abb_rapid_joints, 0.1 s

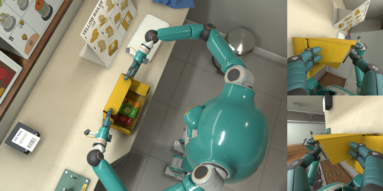R joints 55 61 -39 95 124 -51 117, 521 -107 1002, 16 89 -43, 1 -44 -90, 74, tips 0 -46 146, 12 44 147, -12 45 147. L joints 48 52 -22 93 111 -64 122, 523 122 1003, 15 -89 -43, 0 -44 90, 73, tips 0 45 145, 12 -44 146, -12 -45 146. Torso joints 473. Base. Camera 337 452 2390, 5 -34 -94, -92 -37 9
T_ROB_R: MoveAbsJ [55.1,61.0,-39.4,94.7,123.6,-51.1,116.9], vmax, fine, tool0;
T_ROB_R: g_MoveTo 73.7;
T_ROB_R: Set_thumb [0.0,-46.0,145.5];
T_ROB_R: Set_index [11.5,44.4,146.6];
T_ROB_R: Set_middle [-11.5,45.1,146.6];
T_ROB_L: MoveAbsJ [47.8,52.0,-22.3,92.7,111.3,-64.2,121.9], vmax, fine, tool0;
T_ROB_L: g_MoveTo 72.7;
T_ROB_L: Set_thumb [0.0,45.3,145.3];
T_ROB_L: Set_index [11.5,-44.3,146.5];
T_ROB_L: Set_middle [-11.5,-44.7,146.2];
Set_torso [473.2];
Set_base [0.0,0.0,0.0];

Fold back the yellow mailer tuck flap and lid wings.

T_ROB_R: MoveAbsJ [47.8,56.4,-33.5,93.8,128.1,-49.0,106.2], vmax, fine, tool0;
T_ROB_R: g_MoveTo 70.4;
T_ROB_R: Set_thumb [0.0,-43.0,145.5];
T_ROB_R: Set_index [11.5,44.7,146.6];
T_ROB_R: Set_middle [-11.5,43.6,146.9];
T_ROB_L: MoveAbsJ [42.5,47.2,-18.0,91.5,115.1,-61.8,111.8], vmax, fine, tool0;
T_ROB_L: g_MoveTo 70.8;
T_ROB_L: Set_thumb [0.0,43.4,146.3];
T_ROB_L: Set_index [11.5,-44.4,146.5];
T_ROB_L: Set_middle [-11.5,-43.5,146.4];
Set_base [-0.2,0.0,0.0];
